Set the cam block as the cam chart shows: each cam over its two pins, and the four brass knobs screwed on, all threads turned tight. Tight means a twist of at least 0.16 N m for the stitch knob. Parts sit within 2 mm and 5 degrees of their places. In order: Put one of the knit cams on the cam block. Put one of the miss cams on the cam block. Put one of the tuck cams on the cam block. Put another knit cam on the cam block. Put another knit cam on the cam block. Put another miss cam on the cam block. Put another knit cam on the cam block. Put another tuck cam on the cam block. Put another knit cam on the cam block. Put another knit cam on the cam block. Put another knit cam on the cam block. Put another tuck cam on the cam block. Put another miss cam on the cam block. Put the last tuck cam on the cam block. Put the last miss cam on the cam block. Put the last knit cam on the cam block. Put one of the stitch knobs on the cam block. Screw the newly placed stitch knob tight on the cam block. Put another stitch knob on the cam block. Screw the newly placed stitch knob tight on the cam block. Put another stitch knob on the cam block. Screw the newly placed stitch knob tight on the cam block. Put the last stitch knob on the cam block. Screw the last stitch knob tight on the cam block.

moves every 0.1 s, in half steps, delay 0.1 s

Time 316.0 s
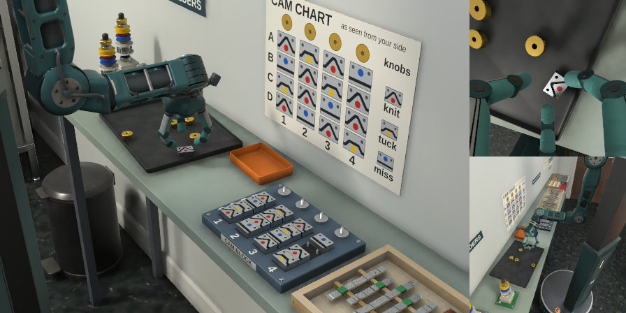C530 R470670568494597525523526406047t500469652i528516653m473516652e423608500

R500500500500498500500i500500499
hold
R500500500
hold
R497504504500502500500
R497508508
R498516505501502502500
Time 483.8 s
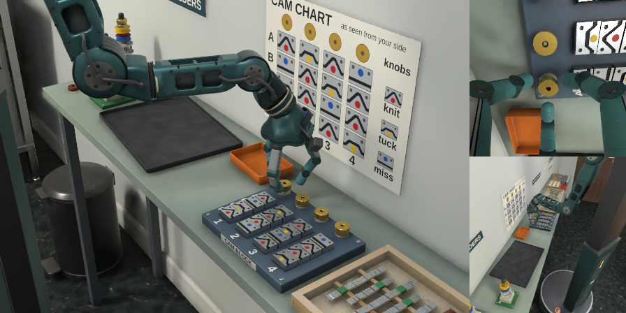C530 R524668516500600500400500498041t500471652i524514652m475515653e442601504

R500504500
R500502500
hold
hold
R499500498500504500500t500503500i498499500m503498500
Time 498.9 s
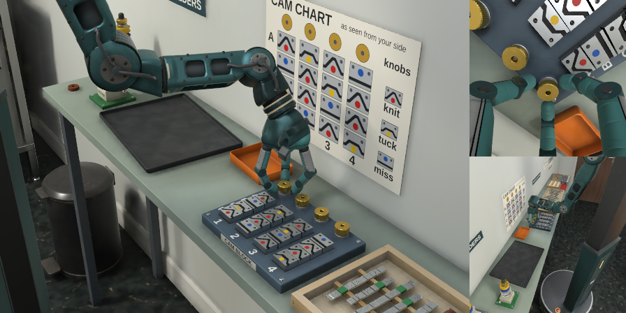C530 R524669516501600500421501561028t500477652i519511653m480511652e447600507

R500498500500532500500t500504498i493496497m506496497
R500500500502554499500t500507496i489494494m512493494
R500502500503578496500t500506497i491495495m510494495
R500500500503600496500t500507497i491495496m511494495
R502500499504614498500t500508497i490494495m512493494
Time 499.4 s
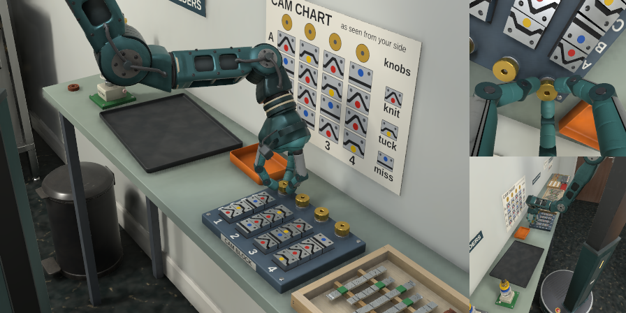C530 R523669516503600501458500591021t500481651i515509651m483510652e455597511

R502500499504620500500t500510496i488493494m514492493
R501498497504620500500t500511495i486492492m516491491
R501498497504620500500i485491492m516490491
R501500497506620499500i485491491
R501498497507620501500
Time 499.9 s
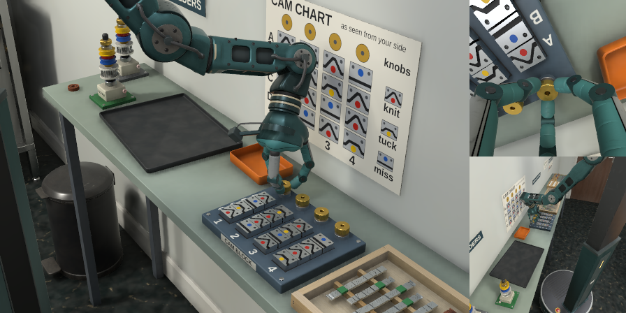C530 R524669516505600500561496579020t500482651i515509651m483510652e473586513

R500498496507620501500m516490491
R500500496507620501500
R500500496507622501500
R500500496507622501500
R500500496509622500500
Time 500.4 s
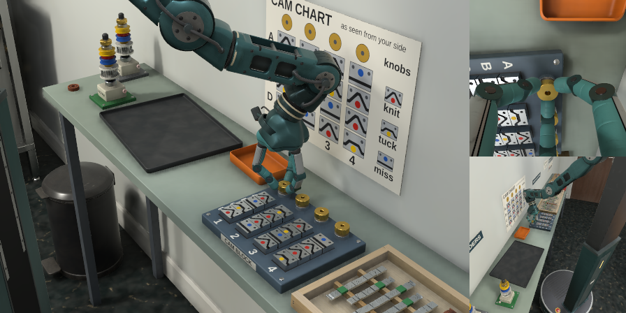C530 R524669516505600500595495470020t500482651i515509651m484509651e478584505

R497500495509622500500
R497500495507622501500
R498500496505622502500
R498500496505622502500
R498500496504622500500
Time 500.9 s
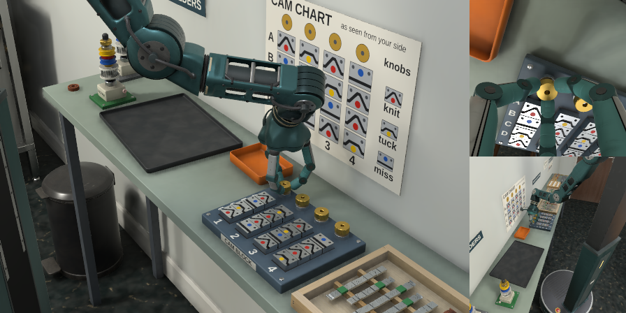C530 R524669516502600500516499401020t500481651i515509651m484509651e461595499

R496500497503622501500
R496500497501620502500
R497500499501616502500
R497500499500606500500i485490491m514491492
R497498499499596498500i485490492m514491492
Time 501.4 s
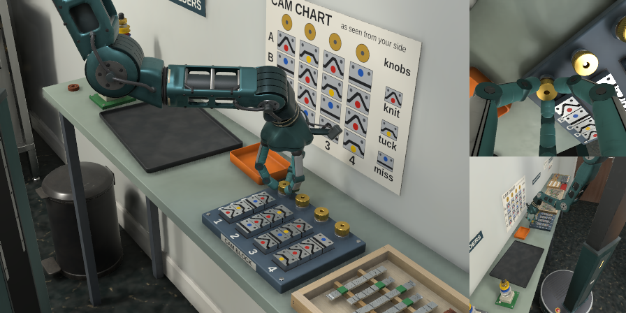C530 R524670516498600500422499438020t500481651i515509651m484509651e446601501

R497498499500580496500i486490491m514491491
R500498500500546496500i486490491m514491491
R500498500499516498500i486490491m514490491
Ri487490492m514491492
Rt500507497i492493495m509493495
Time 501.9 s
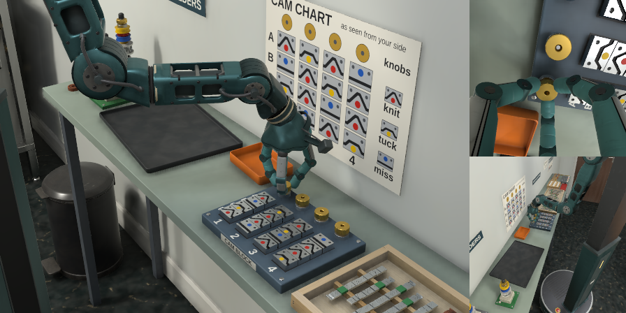C530 R524670516499600500404500471020t500481651i515508651m484509651e442601502

Rt500505498i494495497m506496497
R499496498500496500500t500501499i498499499m502499499
R497494499500486500500t500499500i501500500m499500500
R497494499500466500500t500499500
R500494500500446500500t500499500i501501500m499501500
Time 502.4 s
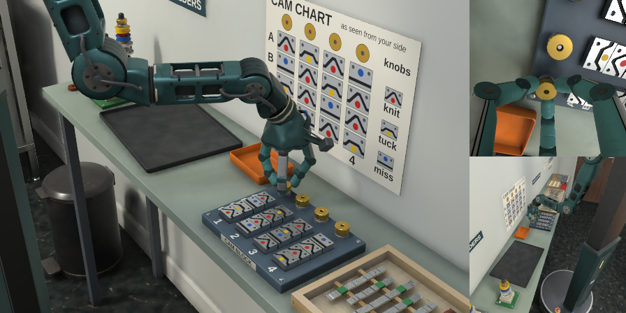C530 R523669516499600500411499454024t500478652i516509651m482510651e443601502

R500494500499424498500t500498500i502501500m498501500
R500496500501406497500
R502498499501394497500t500499499
R504498498500388496500i503502500m498501500
R502500499498386496500t500499501
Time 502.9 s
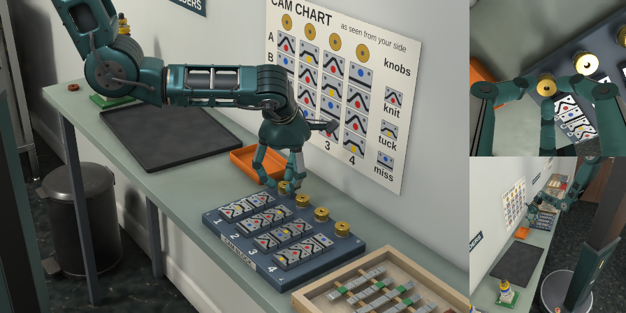C530 R524668516503600500482501402029t500476651i519511651m480512652e452599499

R500500500498384496500t500498501i503502501m498501501
R500500500496384497500m498501501
R500500500496384497500i502501501
R500498500495384498500
R500498500495386498500
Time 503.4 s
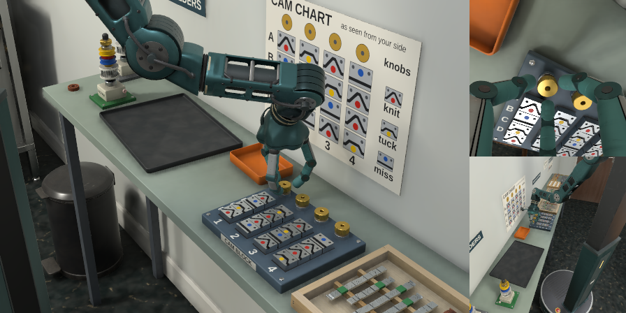C530 R524668515505600501577496437034t500475652i522513652m478513652e470590501

R501500502495386498500
R501500502494384501500
R501498502494384501500
R501498502493386499500
R498500501493386499500
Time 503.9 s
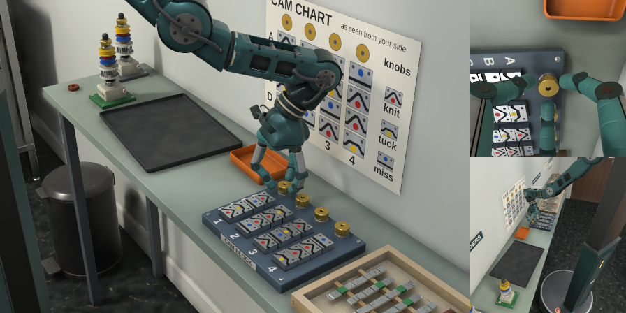C530 R524668516505600501593495537034t500475652i522513652m478513652e478583509

R498500501493384499500
R500500500495384498500
R500500500494386501500
R498500501494386501500
R498500501494384501500
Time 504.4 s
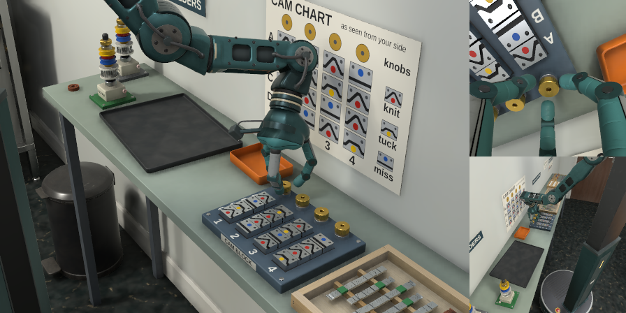C530 R524668516504600501513498599034t500475652i522513652m478513652e465591513

R499502498494384501500
R499504498495386503500
R497506499497384504500
R499506498499390503500
R500504500498428501500
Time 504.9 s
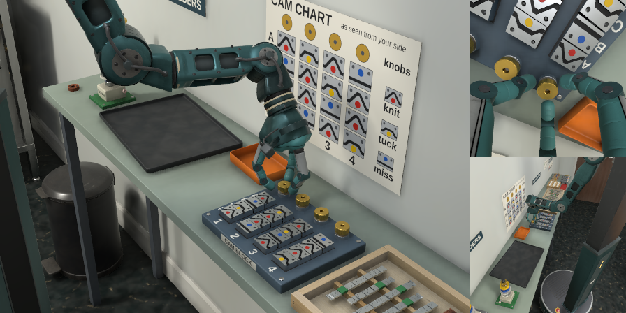C530 R524669516500600500422500563034t500475652i522513652m478513652e448599508

R500502500499472498500
hold
hold
R500500500500504500500t500501500i498499500m502499500
R499500498500510500500t500507500i493496500m507496500
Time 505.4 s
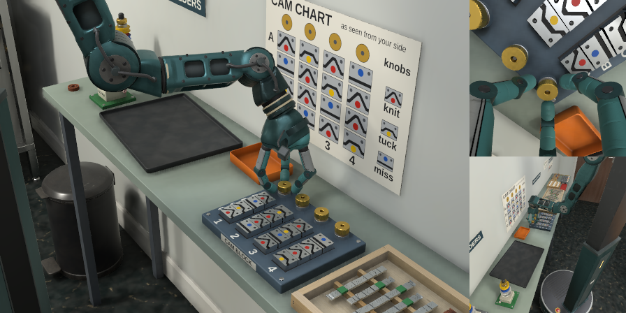C530 R524669516501600500420501560033t500475652i521512652m479512652e446600507

R501500497500520500500t500509500i493496500m507496500
R502500499500532500500t500504499i494497498m506497498
R500500500502556499500t500506496i490494494m511494493
R500500500504578498500t500509494i487492491m516491490
R502500499503600496500t500508496i490494494m513492493
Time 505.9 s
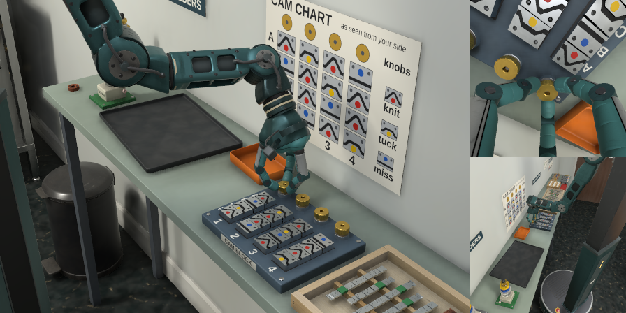C530 R523669516502600501450500587021t500481651i515509651m482510652e452598510

R502498499503614496500t500506497i491495495
R502498499504620498500t500508497i489494494m514492493
R501498497506620499500t500509496i487492493m516491491
R503498496507620501500t500510496m517490491
R503498496505620502500i486492492
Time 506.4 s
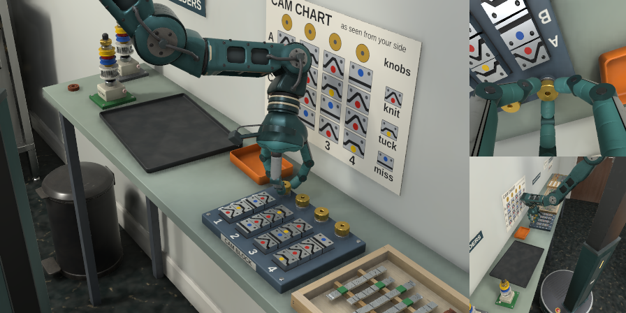C530 R523670516505600501552496585020t500482650i515509651m483510651e470588513

R503498496505622502500m516490491
R502498495507622501500
R502498495507620501500
R502498495507620501500
R499498494507622501500
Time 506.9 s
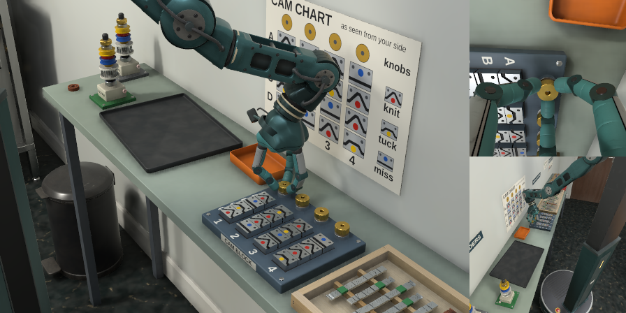C530 R524670516505600500600495492020t500482651i515509651m484509651e479582507

R499498494509622500500
R499498494509622500500
R499498494507622501500
R499498494505622502500
R498500496505622502500
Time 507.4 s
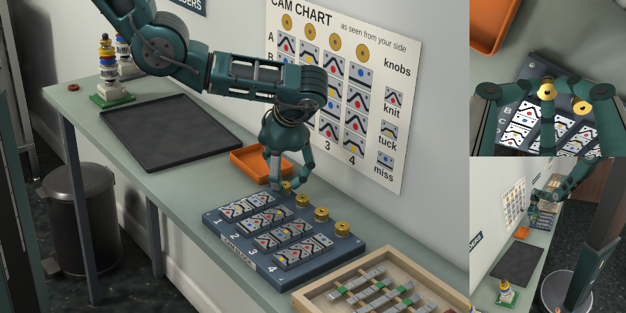C530 R524670516503600500526499404020t500481651i515509651m484509651e465593500

R498498496503622501500t500511495i486491492m514491492
R498498496503622501500
R498500496503620501500
R498498496501616502500t500511494i487491492m514491492
R496498497500606500500i487491492m514491492
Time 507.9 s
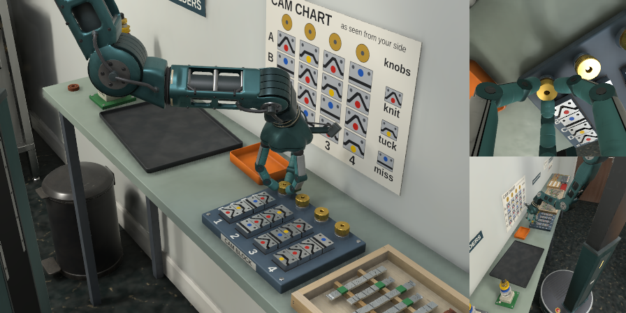C530 R524670516499600500434499424020t500481651i515509651m484509651e448600501

R496498497499596498500i487491492m514491492
R499498498499580498500i488491493m514491492
R499498498498546496500i488491493m514491492
Ri488491493m515490492
R499498498499502498500i488491493m515490492
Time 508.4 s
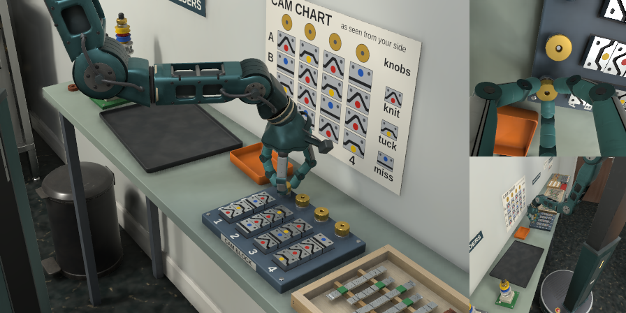C530 R524670516500600500404500471020t500481651i515508651m483510651e442601502

Ri488490493m515490492
R499496498500498500500t500507497i492494496m510493495
R499494498500494500500t500502499i498498499m503498499
R499494498500486500500t500499500i501500500m499500500
R499492498499468498500t500499500i501501500m499501500
R499492498499446498500t500499500i502501500m499501500
